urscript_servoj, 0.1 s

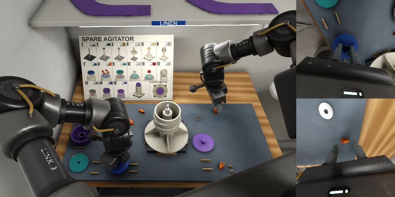R joints 102 16 -131 85 -68 11 -104, 563 -269 53, -5 -26 -97, 99 -17 0, 48. L joints 102 23 -124 124 -63 -18 41, 457 203 58, 20 5 -98, 57 -82 8, 24. Torso joints 697. Base. Camera 27 221 814, 65 -22 -73, -34 -94 -2
servoj([1.7715, 0.2758, -2.2927, 1.4790, -1.1838, 0.1941, -1.8151]) # right
rq_move(144) # right
servoj([1.7823, 0.4078, -2.1695, 2.1645, -1.1080, -0.3085, 0.7239]) # left
rq_move(200) # left
set_torso([0.697])
set_base([0.000, 0.000, 0.0000])

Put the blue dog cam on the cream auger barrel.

servoj([1.7713, 0.2769, -2.2929, 1.4796, -1.1830, 0.1933, -1.8154]) # right
servoj([1.9111, 0.4121, -2.1255, 2.2219, -1.1224, -0.1948, 0.6100]) # left
rq_move(226) # left
